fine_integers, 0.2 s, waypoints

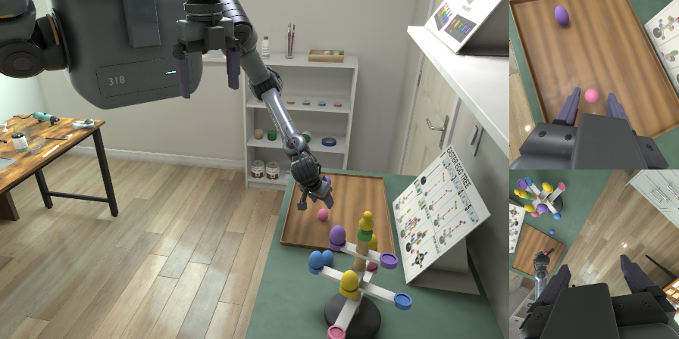R 316 55 601, 0 0 -100, 0 -100 0, 94. L 169 511 91, -16 55 -82, 96 28 0, 50. Base. Camera 990 -249 816, -75 45 -48, 52 85 -1
31568,5512,60086,31413,9,4,9400,16897,51111,9063,-15659,-20913,-4931,4987,0,0,0

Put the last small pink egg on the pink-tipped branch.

31565,5509,60050,31413,6,0,9400,16755,51727,6859,-15836,-20804,-4995,4987,-31,-25,3
